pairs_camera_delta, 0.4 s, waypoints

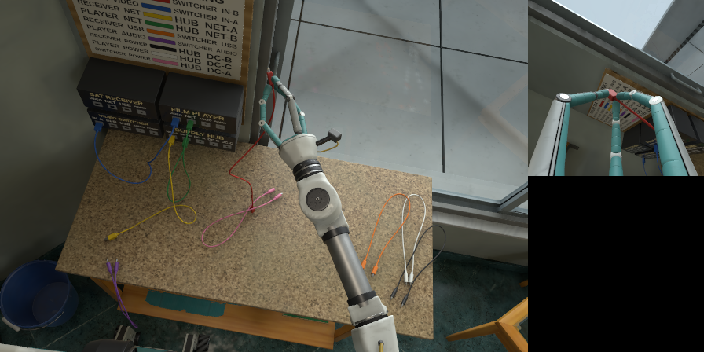R 21 -199 1000, -32 -88 36, -14 42 90, 13, tips 0 -22 200, 8 3 200, -7 5 200. Base. Camera 1419, 8 -44 -89

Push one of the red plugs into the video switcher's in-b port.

position x=+43 y=-22 z=+28 rotation rx=+1.7 ry=+0.8 rz=+0.9 grip=-4 index index_x=-13 index_y=-2 index_z=-4 middle middle_x=+13 middle_y=-2 middle_z=-4 | base forward=+0 left=+0 turn_left=+0.0
